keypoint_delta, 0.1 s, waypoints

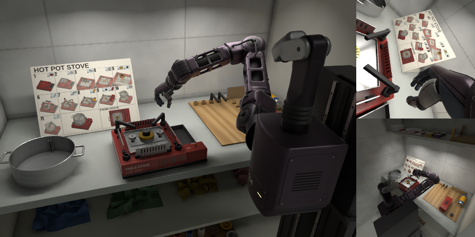R -50 502 1060, 12 96 24, -83 -4 56, 21, tips 12 23 104, 20 56 105, 5 56 105, -8 34 56, -18 33 50. Base. Camera 643, 0 47 88, 100 -1 0

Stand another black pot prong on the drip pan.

R528491580488505459504504488t500500500i500501500m500500500l501500500 B500500500
